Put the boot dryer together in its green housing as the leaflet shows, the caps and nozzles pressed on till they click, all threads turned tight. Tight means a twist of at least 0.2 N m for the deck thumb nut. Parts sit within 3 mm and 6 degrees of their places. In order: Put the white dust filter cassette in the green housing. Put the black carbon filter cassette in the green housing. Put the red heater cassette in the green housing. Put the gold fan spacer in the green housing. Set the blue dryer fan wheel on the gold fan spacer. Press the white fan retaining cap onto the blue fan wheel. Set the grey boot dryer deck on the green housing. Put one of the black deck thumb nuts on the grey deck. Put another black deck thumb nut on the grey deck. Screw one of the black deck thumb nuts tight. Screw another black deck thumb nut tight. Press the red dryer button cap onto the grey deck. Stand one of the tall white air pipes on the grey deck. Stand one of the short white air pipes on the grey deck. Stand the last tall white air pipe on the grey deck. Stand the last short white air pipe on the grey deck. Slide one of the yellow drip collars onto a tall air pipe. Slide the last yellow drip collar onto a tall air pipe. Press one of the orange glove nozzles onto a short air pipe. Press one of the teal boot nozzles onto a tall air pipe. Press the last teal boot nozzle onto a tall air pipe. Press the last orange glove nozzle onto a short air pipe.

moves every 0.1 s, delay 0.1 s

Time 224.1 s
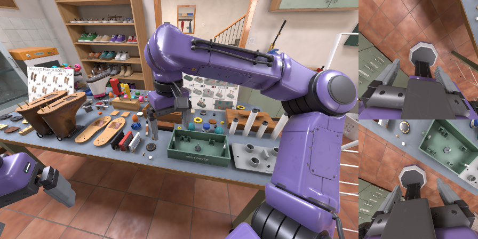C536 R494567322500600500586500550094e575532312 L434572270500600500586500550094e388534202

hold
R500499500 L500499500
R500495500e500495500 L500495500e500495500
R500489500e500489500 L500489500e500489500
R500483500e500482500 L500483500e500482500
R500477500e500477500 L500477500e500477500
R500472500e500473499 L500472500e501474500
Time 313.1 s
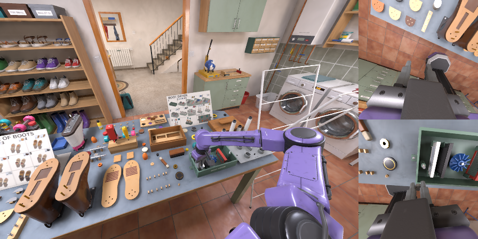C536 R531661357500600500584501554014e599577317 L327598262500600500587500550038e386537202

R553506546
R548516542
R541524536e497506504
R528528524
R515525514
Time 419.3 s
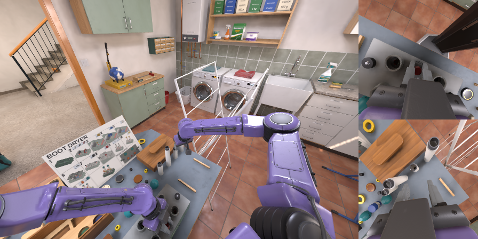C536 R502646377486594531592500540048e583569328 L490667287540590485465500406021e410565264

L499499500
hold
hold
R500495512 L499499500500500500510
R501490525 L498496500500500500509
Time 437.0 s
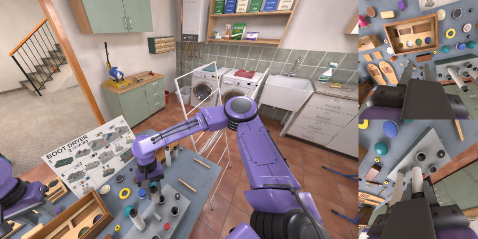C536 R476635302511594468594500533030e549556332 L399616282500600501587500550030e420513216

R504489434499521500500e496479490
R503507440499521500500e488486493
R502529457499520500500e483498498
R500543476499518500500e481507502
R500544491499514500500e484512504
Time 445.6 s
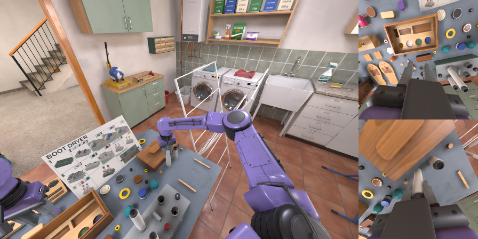C536 R483652373500600500592500540029e553569335 L399616282500600500587500550030e420513216

R498450471e516475494
R498456455
R497466441
R497474434
R497481431e510480492
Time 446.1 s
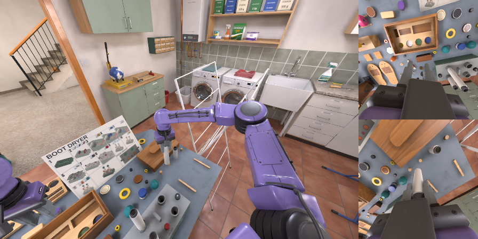C536 R482635360500600501591500540029e559560332 L399616282500600500587500550030e420513217

R497485429e507483493
R497489429e502485494
R496492429e497484494
R496495432e492484494
R496499437e488485495
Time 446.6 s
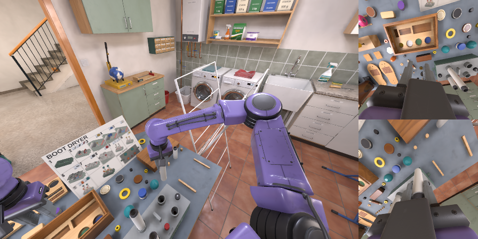C536 R480629332500600501591500540029e561552329 L399617282500600500587500550030e420513217

R498504451e488490497
R499508467
R500508483
hold
R500502498
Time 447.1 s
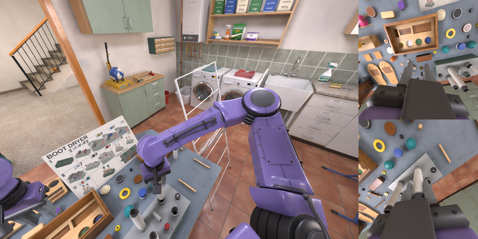C536 R479631313500600500591500540029e557548328 L399617282500600501587500550030e420513217

hold
hold
hold
R500501500
R500503500
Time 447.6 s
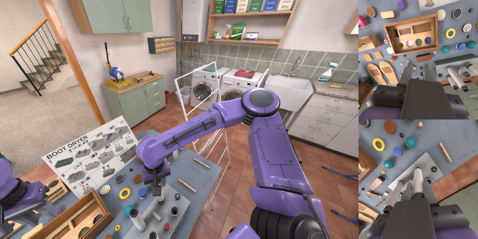C536 R479631312500600500592500540029e557548328 L399617282500600501587500550030e420513217

R500505500
R499506499
R499507499
R500507500
R500507500
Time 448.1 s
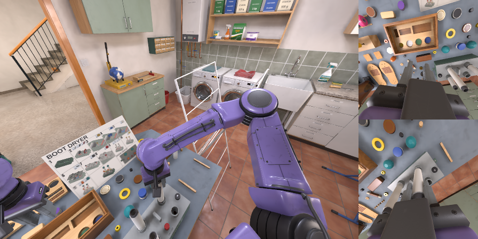C536 R479633312500600500592500540029e556549329 L399617282500600501587500550030e420513217

R500507500
R500507500
R500507500
R500506500
R500506500
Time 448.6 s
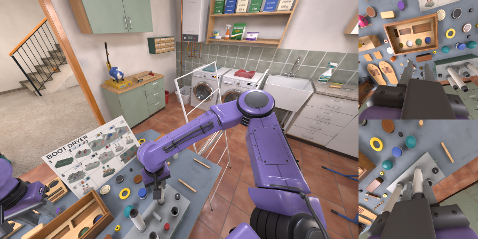C536 R479636312500600500592500540029e555550329 L399617282500600501587500550030e420513217

R500506500
R500507500e499506502
R500507500
R500507500
R500505500
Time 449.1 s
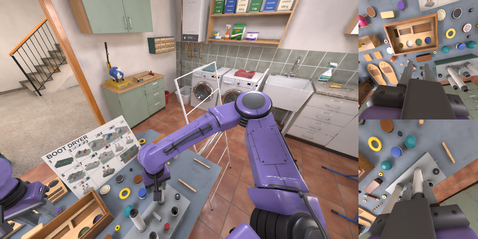C536 R479639312500600500591500540029e554552330 L399616282500600501587500550030e421513216

hold
hold
hold
R501501500500500500511
R501498500
R500489500
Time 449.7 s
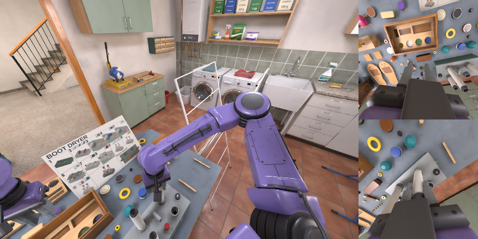C536 R479640312500600500591500540039e554552330 L399616282500600501587500550030e420513217

R500477500
R500465499e510486493
R501459501e512485492
R503459513e516489493
R506465528e519494495
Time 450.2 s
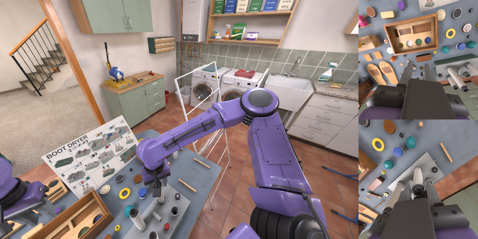C536 R479630312500600500592500540040e557548328 L399616282500600501587500550030e420513217

R508481545e520504499
R511498555500499500500e518513503
R512513562504497502500e517520506
R511521564508493504508e518524507
R511525564512491505500e519526506
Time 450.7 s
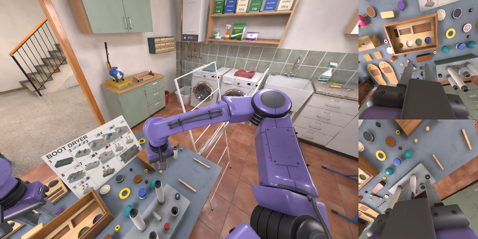C536 R482623330499600501591501541040e565550328 L399616282500600501587500550030e420513217

R510528563513489506500
R510529563514489507500
R509529563514489508500
R509530562514489509500
R509530561513489509500
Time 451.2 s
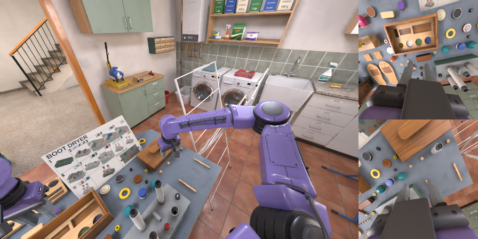C536 R487634356489598516584500554048e572560330 L399616282500600501587500550030e420513216

R510532560510491507500e508527503
R510532558e499524505
R509533553e490521507
R508532546e486517507
R505527534e488514505
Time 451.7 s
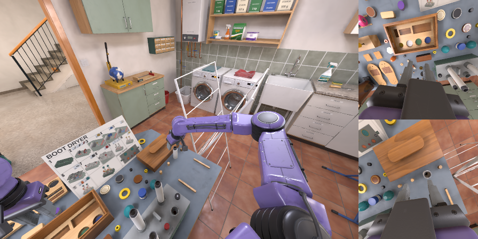C536 R491649383479594526578500563048e573572332 L399616282500600501587500550030e420513217

R503521522
R501512510
R500506504
hold
hold
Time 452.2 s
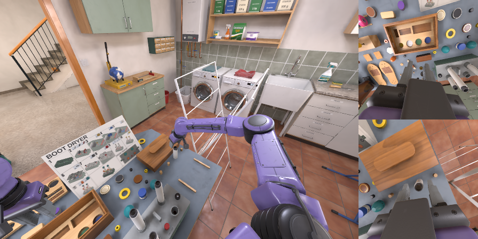C536 R493656390479594526578500563048e570575333 L399616282500600501587500550030e420513216

hold
R500510499
R500521498
R500532498
R500535499
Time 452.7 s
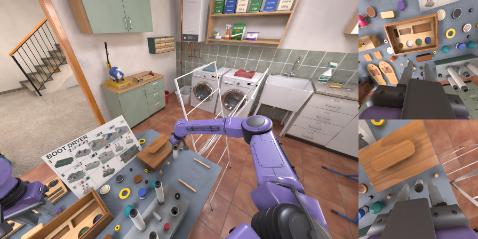C536 R493660390479594527578500563048e570575333 L399616282500600501587500550030e420513217

R500533499e493515503
R500527499
R500517499
hold
hold
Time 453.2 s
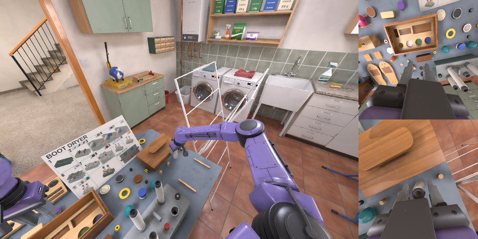C536 R493672389479594527578500563048e566581334 L399616282500600501587500550030e420513216

R500500500500500500460
R500500500500500500460
R500500500500500500460
R500500500500500500490
R500500500500500500490
R500500500500500500490
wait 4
R500489500
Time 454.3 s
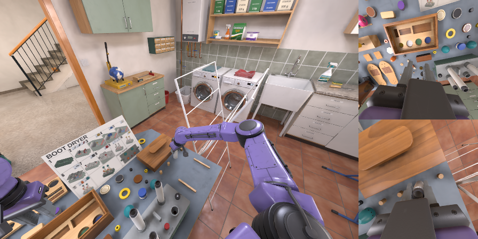C536 R493672390479594527578500563028e566581334 L399616282500600501587500550030e420513216

R500477499500499500500
R499465497500492500500
R499462493500483500500
R499464485500473500500e523493493
R499469477500465500500e523498493
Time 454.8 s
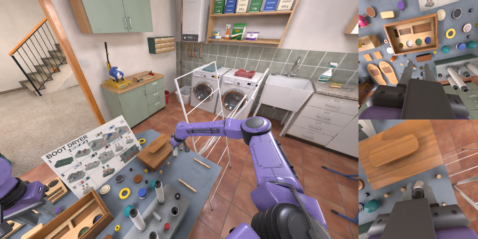C536 R492661388476594524570500571028e570577333 L399616282500600501587500550030e421513216

R499475469500460500500e524501492
R499480464500458500500
R499483461500457500500
R499486459499457500500
R500489458499457500500
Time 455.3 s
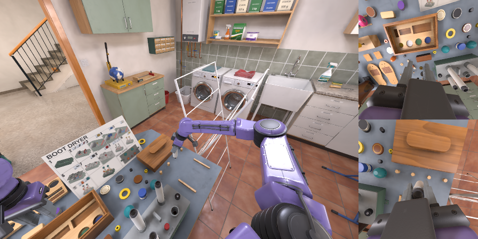C536 R492652375467594508521499598028e579577330 L399617282500600500587500550030e420513217

R500490458499457500500
R502492458500457500500e507505497
R502492457500457500500
R502494457499457500500
R502494457499458500500
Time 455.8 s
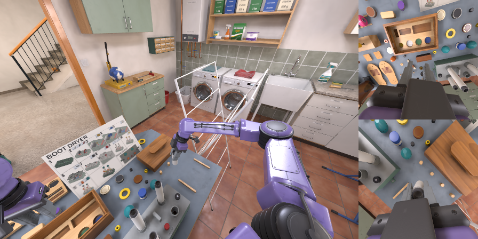C536 R492648358468594487460499592028e583577328 L399617282500600501587500550030e420513217

R503495457499457500500
R503495457500458500500
R504495457500458500500
R504495455500462499500e494502503
R503495447500473499500e500500500
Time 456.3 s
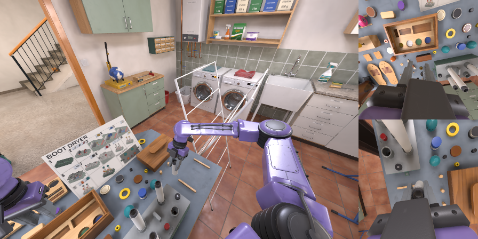C536 R494645338483594470412499547028e581577329 L399617282500600501587500550030e420513217

R502495440e507499497
R502496434499495500500e508498496
R502496432e508499496 Le497500500
R502499435499500500500e503500498
R501502441e500500500
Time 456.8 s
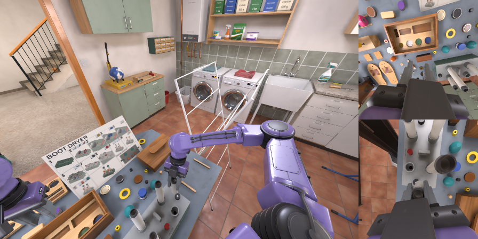C536 R494644314488594469407500536028e583577328 L399617282500600501587500550030e420513217

R501505455e499502501
R500507470
R501507484
hold
hold
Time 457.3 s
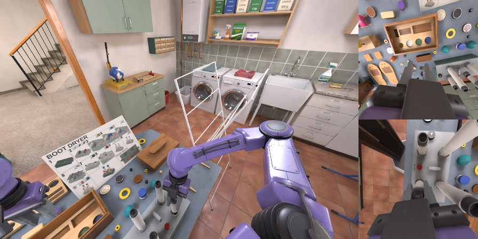C536 R495646299488594468407500536028e583578328 L399616282500600501587500550030e420513216

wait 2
R499501500
R499503500
R499505500
R500506500
R500507501
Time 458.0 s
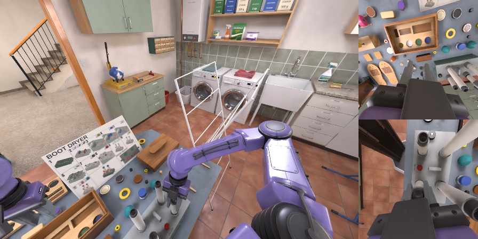C536 R495648299488594468407500536028e582578329 L399617282500600501587500550030e420513216

R500507500
R500507500
R500507500
R500507500
R500507500
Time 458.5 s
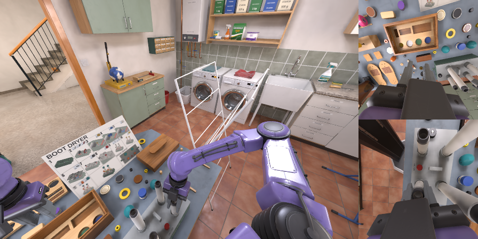C536 R495650299488594468407500536028e582579329 L399616282500600501587500550030e420513216

R500507500
R500507500
R500507500
R500507500
R500506500
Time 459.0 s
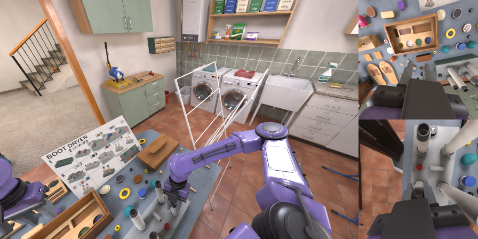C536 R494654299488594468407500536028e581580329 L399616282500600501587500550030e420513216

R500506500
R500505500
hold
hold
hold
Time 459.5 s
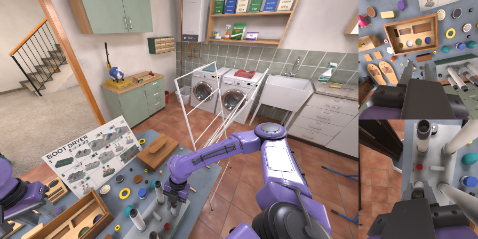C536 R494655299488594468407500536028e581581330 L399616282500600501587500550030e420513217

R500501500500500500512
R500497500
R500486500
R500474500
R500464501501502500500e507489496
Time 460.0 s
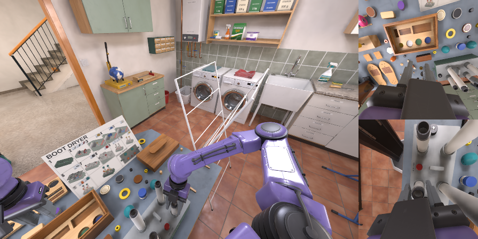C536 R495652299488594468407500536040e582579329 L399617282500600501587500550030e420513216

R500461503503505499500
R502468510508515496500
R503477517513525492500
R505487524516533489500
R506491527517537487500
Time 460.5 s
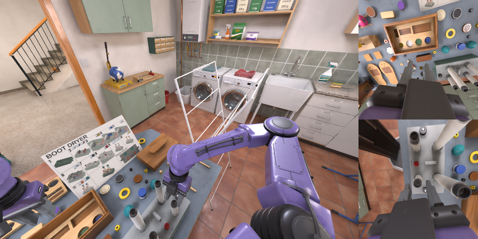C536 R495639304489598483418500557040e583571328 L399616282500600501587500550030e420513216

R507494528516538485500e479475505
R508494528515538483532e472475507
R508495527512538481500
R509495526510538480500
R510495525508538479500
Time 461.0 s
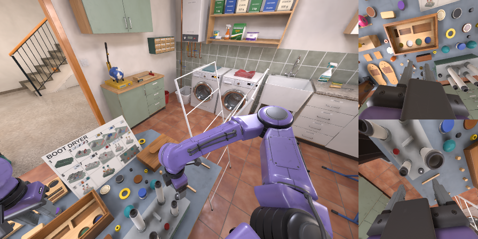C536 R498638314507600503455501589072e575564330 L399617282500600501587500550030e420513216

R510495524506537478500e461473500
R511495523504537477500e462477499
R510495521502537477500e462480498
R509494520499537478500e464485498
R508494519497537478500e466489498
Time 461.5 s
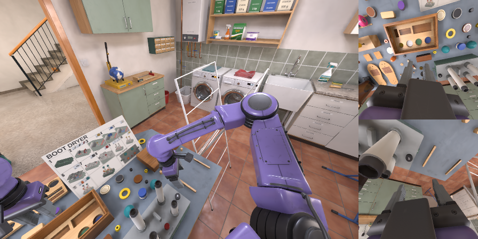C536 R503635324539592496508501600072e560553330 L399616282500600501587500550030e420513216

R507494519494537479500
R507494518492538479500
R506494517489538481500
R504494517487537482500e474508501
R502494516486535485500e479513503
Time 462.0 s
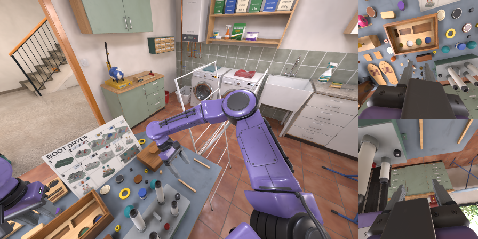C536 R506633331554575461559500581072e546550329 L399617282500600501587500550030e420513216

R501495514486532487500e482516504
R500496511489525491500
R500497508491518494500
R500498504495510496500
hold
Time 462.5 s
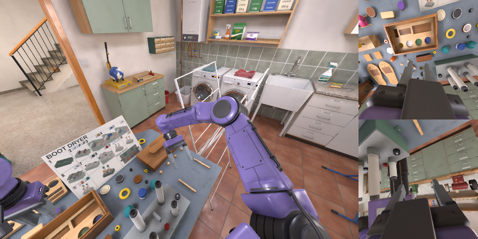C536 R506631336543557430585500552072e539555330 L399616282500600501587500550030e420513216

hold
hold
hold
B500500503
B500500513
B500500528
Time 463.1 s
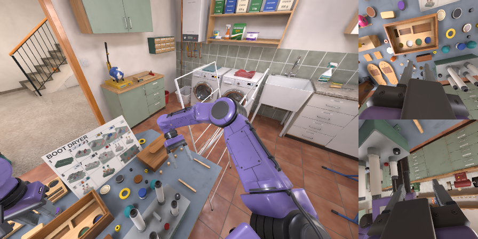C536 R506631337542556428586500550072e538556330 L399616282500600501587500550030e420513216

R498499499 L499500499 B500500543
L498500498 B500500555
L498500498 B500500564
L499500498 B500500571
R500500500 B500500576
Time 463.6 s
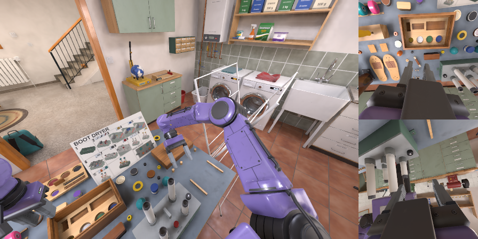C536 R506631337542556428586500550072e535556331 L399616282500600501587500550030e420513214

R500500500 B500500577
B500500575
B501500570
B501500563
B500500553
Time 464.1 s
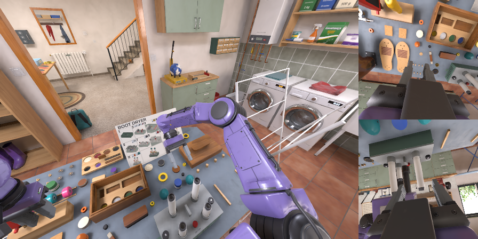C536 R506631337542556429586500550072e535556331 L399616282500600501587500550030e420513214

B500500541
R502500500 B500500527
R502500500 L501499501 B501500512
L501500502 B508500497
R502500501 B522499485
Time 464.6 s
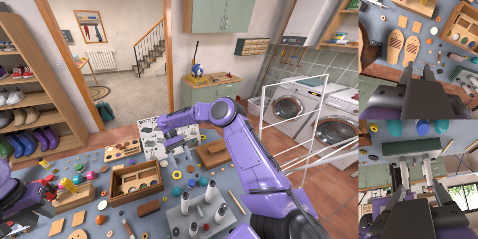C536 R506631337542556429586500551072e538556331 L399616282500600501587500550030e420513218

B538499476
R499503506 L499502507 B550499472
B556499469
B555499468
B547499471
